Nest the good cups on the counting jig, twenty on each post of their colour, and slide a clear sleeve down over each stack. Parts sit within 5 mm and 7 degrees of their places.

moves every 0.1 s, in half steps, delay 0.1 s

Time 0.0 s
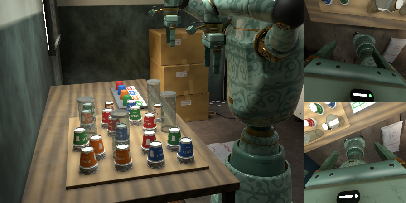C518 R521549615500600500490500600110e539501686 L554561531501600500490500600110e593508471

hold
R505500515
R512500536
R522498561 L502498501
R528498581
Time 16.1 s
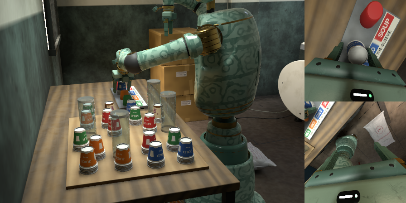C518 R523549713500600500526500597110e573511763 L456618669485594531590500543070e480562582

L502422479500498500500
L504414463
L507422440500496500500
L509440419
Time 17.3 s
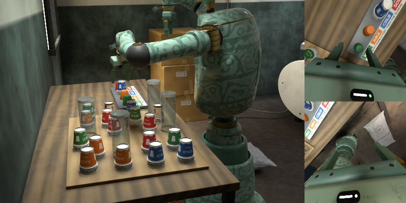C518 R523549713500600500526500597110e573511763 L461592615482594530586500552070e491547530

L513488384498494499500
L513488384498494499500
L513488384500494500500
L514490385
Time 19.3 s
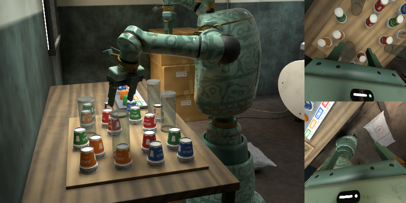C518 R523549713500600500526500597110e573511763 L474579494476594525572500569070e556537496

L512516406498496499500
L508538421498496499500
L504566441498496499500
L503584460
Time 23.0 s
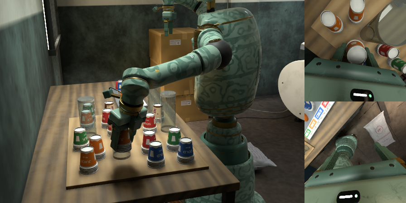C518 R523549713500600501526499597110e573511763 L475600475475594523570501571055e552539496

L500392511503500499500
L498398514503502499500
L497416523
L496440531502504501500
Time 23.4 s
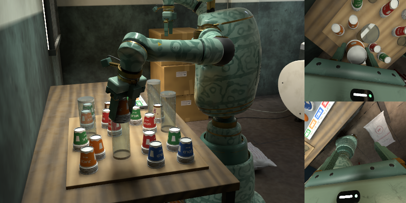C518 R523549713500600501526499597110e573511763 L475578478476594523570500571055e552537496

L496470548502504501500
L495496565500506500500
L493508586500508500500
L491510602502510501500e513502501
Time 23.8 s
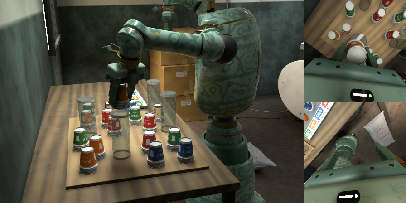C518 R523549713500600501526499597110e573511763 L474576491476594524573501568055e555536496

L490512610503510499500e502506501
L489512612503510499500e494508500
L490512615502510501500
L492512615502512501500
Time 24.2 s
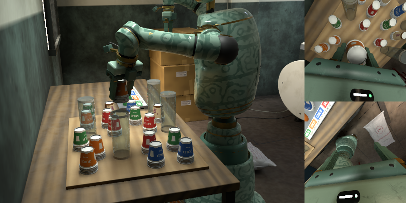C518 R523549713500600501526499597110e573511763 L472578515478594526578501563055e555537496

L490512615503512499500
L488512614502510501500
L490512615502510501500
L492512615502510501500
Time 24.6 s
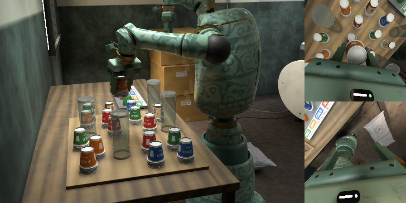C518 R523549713500600501526499597110e573511763 L470581539480594528582501557055e547536497

L490512615500510500500
L490512615502510501500
L491512613503512499500
L493510614503512499500
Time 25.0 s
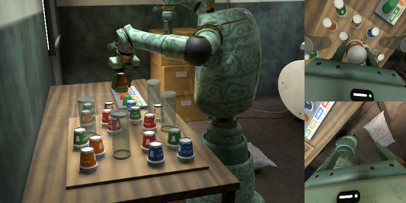C518 R523549713500600501526499597110e573511763 L468584564483594529587500550055e531539500

L493512614502510501500
L491512613502510501500
L491510613500510500500e407512553
L491510613500510500500
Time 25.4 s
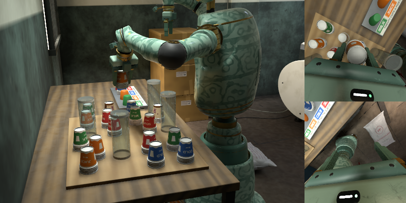C518 R523549713500600501526499597110e573511763 L466586588486594530590500543055e511543510

L491510613502510501500
L493512612502510501500
L492512611501508503500
L492514611501510503500
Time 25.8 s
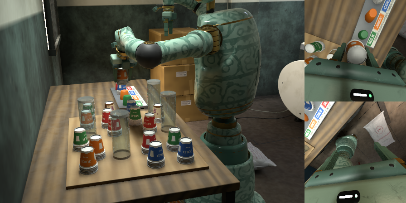C518 R523549713500600501526499597110e573511763 L464589612487594531593500537055e493545526

L492518611500510500500
L492522609500510500500
L492528605502508501500
L494534595502508501500
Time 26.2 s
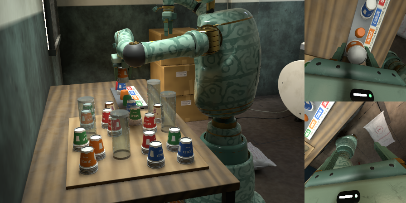C518 R523549713500600501526499597110e573511763 L462594635490594532595500530055e482549547

L496542569502506501500
L495542543501504503500
L497532518
L498518504
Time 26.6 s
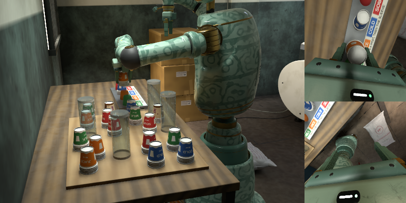C518 R523549713500600501526499597110e573511763 L462602646491594532596500527055e479554558

hold
hold
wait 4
L501500498
hold
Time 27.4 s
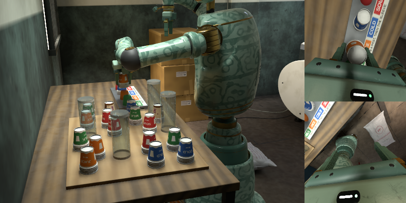C518 R523549713500600500526500597110e573511763 L461603646490594533596500527055e480555557

hold
hold
L504512500
L506530500
L504546500
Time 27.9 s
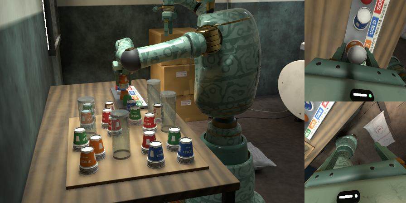C518 R523549713500600500526500597110e573511763 L462606646490594533596500527055e480556557

L503556499
L501554498
L500544500
L500526500
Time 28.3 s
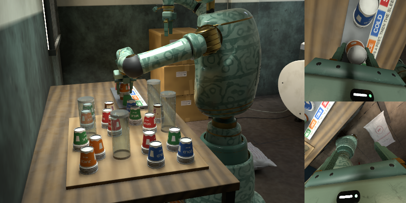C518 R523549713500600500526499597110e573511763 L462617646491594533596500527055e482563558

L503512499500500500514
L501504498
hold
hold
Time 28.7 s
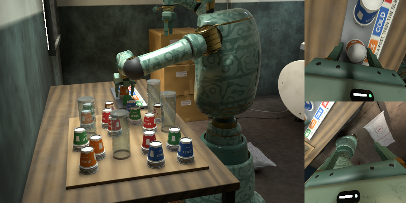C518 R523549713500600500526499597110e573511763 L462619646491594533596500527069e482564558

L502498501
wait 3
L499474497
L499446493500498500500
L498424478501492498500
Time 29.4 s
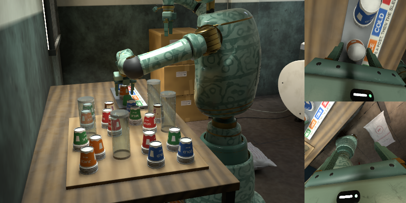C518 R523549713500600500526500597110e573511763 L462614645490594533596500528069e481561557

L499414461500486496500
L496418440498478495500
L493428422498472495500
L493444406497468492500
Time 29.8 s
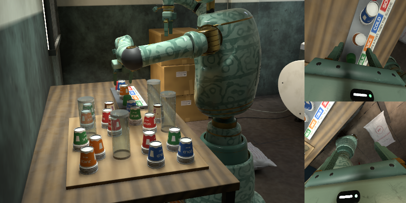C518 R523549713500600500526500597110e573511763 L461597633488594531591498542069e482550546

L494458398497466492500
L493470396497464492500
L493478396497464490500
L494486394497464490500
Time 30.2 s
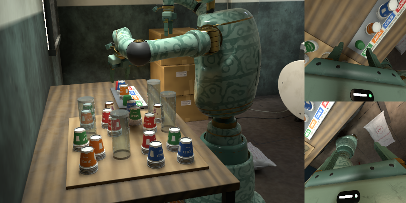C518 R523549713500600500526500597110e573511763 L460590612486596526577494564069e491544530

L494490394497464492500
L494492394495464491500
L494494394495464491500
L494494394497462492500
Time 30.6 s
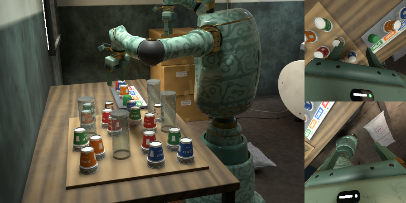C518 R523549713500600500526500597110e573511763 L458588589486597520557492582069e502541517

L494494392497462492500
L494492392497464492500
L494492394497464492500
L495492396495464491500
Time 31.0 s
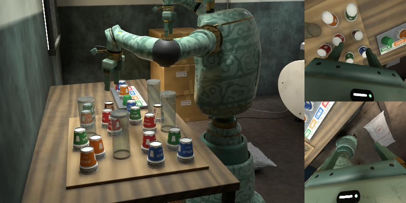C518 R523549713500600500526500597110e573511763 L457586567486598515532490594069e514540508

L495492396497464492500
L495492394497464492500
L495492394497464492500
L496492397497464492500
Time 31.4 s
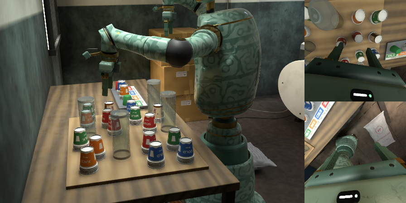C518 R523549713500600500526500597110e573511763 L455585544489599510505491599069e523540503

L496492397495464491500
L496494397494464493500
L495496396496464494500
L496500397497464492500
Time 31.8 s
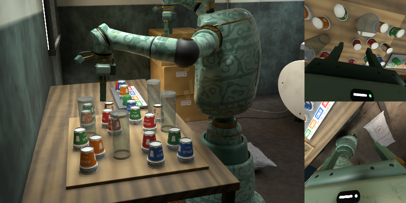C518 R523549713500600500526500597110e573511763 L454583522493600505478494597069e527540501

L496508397497464492500
L496520397494464493500
L497532402494464493500
L498548415496470494500
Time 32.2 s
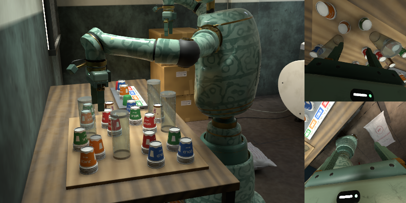C518 R523549713500600500526500597110e573511763 L453587500498600501452498588069e526540502

L497562434497478497500
L498564458496486498500
L499556480
L500538494497498501500
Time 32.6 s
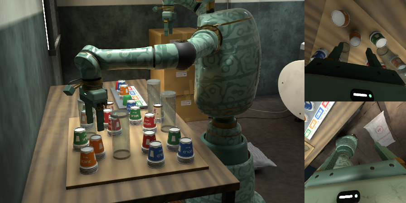C518 R523549713500600500526500597110e573511763 L452600490500600500442500582069e523542503

L498520499
hold
L500500500500500500500
L502500501
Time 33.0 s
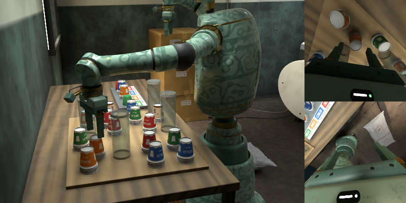C518 R523549713500600501526499597110e573511763 L452603490500600500442500581069e523542503

hold
L500502500
L499518502
L498540504
L499572502
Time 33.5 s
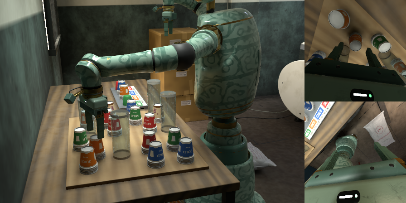C518 R523549713500600501526499597110e573511763 L452606491500600500442500581069e522543503

L500592500
L502574501
L503538499
L502512501
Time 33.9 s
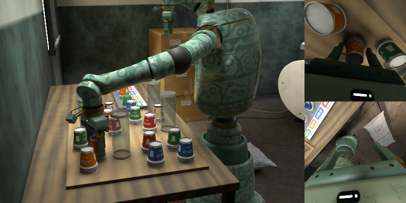C518 R522549713500600501526499597110e573511763 L452622491501600500442500581069e520547505

hold
L500500500
L501500498500500500484
hold
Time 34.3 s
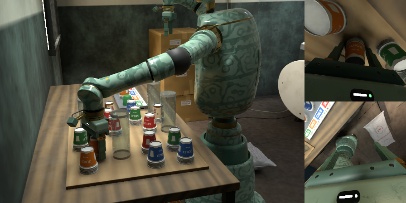C518 R523549713500600501526499597110e573511763 L452623491500600500442500581067e520547505

hold
hold
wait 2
L499474502
L500446504
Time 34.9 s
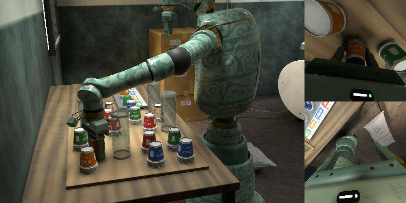C518 R523549713500600501526499597110e573511763 L452622491500600500442500581056e520546504

L501420509500502500500
L501406513
L502398522500504500500
L502398533500506500500
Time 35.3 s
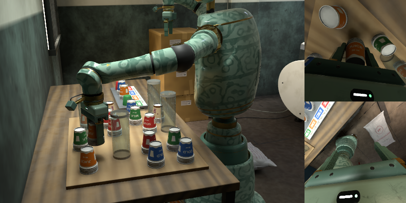C518 R523549713500600501526499597110e573511763 L452604493500600500443500582056e524542502

L504404549501510498500
L504414564501512498500
L504430580501516498500
L505444593501518498500
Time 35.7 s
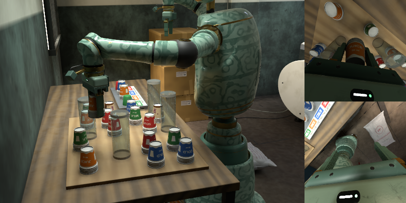C518 R523549713500600501526499597110e573511763 L453585504499600499449500586056e524540502

L505464604503520499500
L506480608503522499500
L507494611501522498500
L507504611501522498500
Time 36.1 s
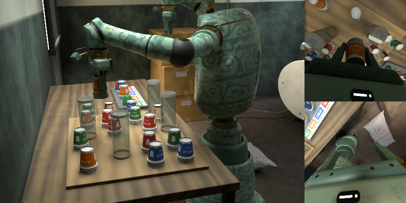C518 R523549713500600501526499597110e573511763 L454578526499600499463500593056e520540504

L506510613503520499500e465500518
L506510613503522499500e458496524
L507508611503522499500
L509510611501522498500
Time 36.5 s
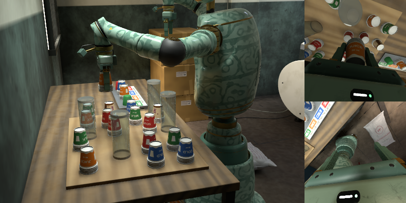C518 R523549713500600501526499597110e573511763 L456580549500600499478501598056e512540509

L509510611500522500500
L507510611502520501500
L507510611503520499500
L508510609502522501500
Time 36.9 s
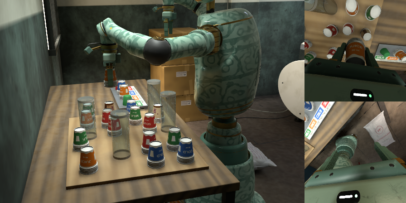C518 R523549713500600501526499597110e573511763 L457582573500600499493501600056e499541519

L508510609502522501500
L509510610502520501500
L508508609500520500500
L508508609500522500500
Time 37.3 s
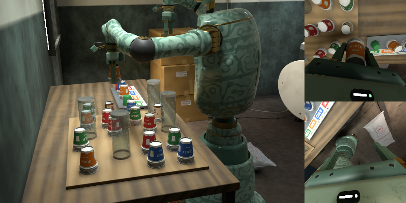C518 R523549713500600501526499597110e573511763 L459585596500600499509501600056e487541534

L508510609502522501500
L508510607502520501500e464514589
L508512607502520501500
L508516607502522501500
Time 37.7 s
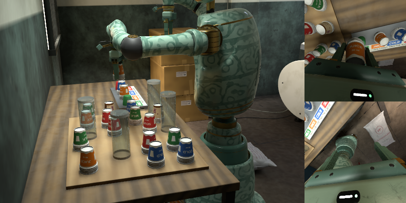C518 R523549713500600501526499597110e573511763 L460587620500600499525501597056e479543554

L508520603502520501500
L507524595502518501500
L506528571502514501500
L505530547502510501500e502532544
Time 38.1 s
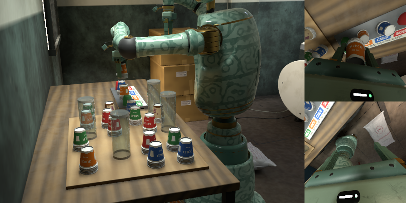C518 R523549713500600501526499597110e573511763 L462592641500600499539500592056e477546573

L500524522
L500516506
hold
hold
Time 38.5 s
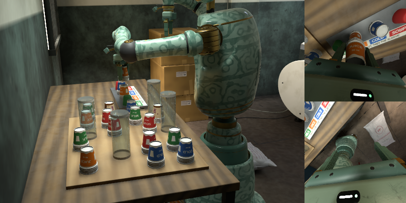C518 R523549713500600501526499597110e573511763 L462596645500600500541500591056e477550576

hold
L501514498
L503532499
L503552499
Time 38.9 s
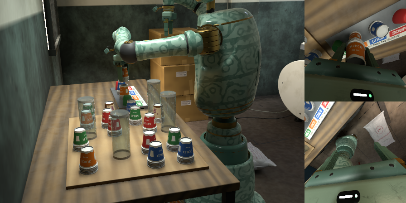C518 R523549713500600500526500597110e573511763 L462599645500600500541500591056e478552575

L503564499
L501560498
L500546500
L500528500
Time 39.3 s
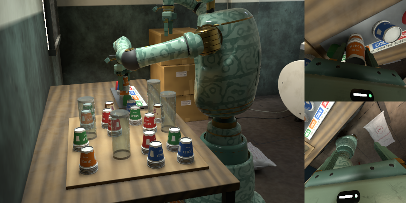C518 R523549713500600500526500597110e573511763 L462611645500600500541500591056e479560575

L502514501500500500514
hold
hold
hold
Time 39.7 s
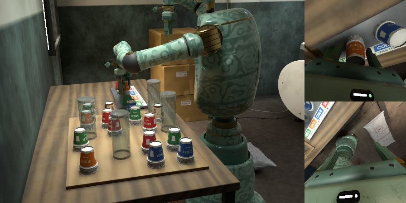C518 R523549713500600500526500597110e573511763 L462614645500600500541500591070e480562576

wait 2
L501476498
L499448497
L495422491499498502500e490456494
L493410484499496502500
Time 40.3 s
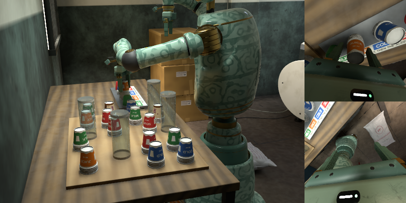C518 R523549713500600500526500597110e573511763 L462607645500600500541500591070e478556575

L487412473499492502500
L480422459501488503500
L473446444501484503500
L465472432500480504500
